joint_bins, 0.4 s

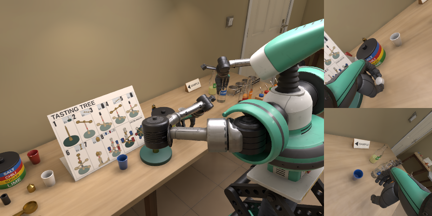R joints 108 55 -97 112 -120 102 -71, 519 -265 950, -1 -1 -100, 57 -82 0, 37, tips 15 21 125, 21 73 126, 4 73 126, -12 74 122, -27 75 109. L joints 90 39 -95 123 41 -88 96, 462 58 858, 0 0 -100, -99 -15 0, 18, tips 15 -29 124, 21 -63 126, 4 -63 125, -12 -56 121, -28 -58 110. Torso joints 213. Base. Camera -205 772 1556, 66 -55 -51, -65 -76 -3

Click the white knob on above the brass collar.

128 128 128 128 128 128 128 99 128 128 128 128 128 128 128 128 128 128 128 128 128 128 128 130 128 132 130 132 125 126 9 128 127 127 128 129 128 128 128 128 128 128 128 128 128 128 128 128 128 128
